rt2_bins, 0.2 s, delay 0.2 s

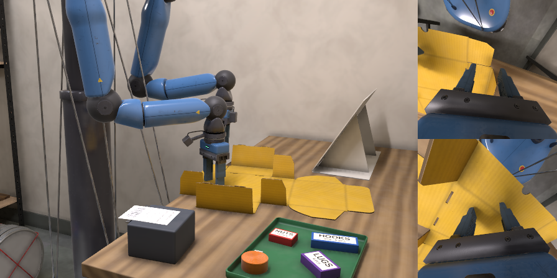R 353 7 28, 1 0 -100, -84 54 0, 54. L 289 232 88, 2 -9 -100, -14 99 -9, 50. Base. Camera 851 -1165 454, -39 89 -23, 91 41 1

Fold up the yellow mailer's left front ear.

0 120 124 128 128 127 138 121 128 126 115 128 128 128 119 128 128 128
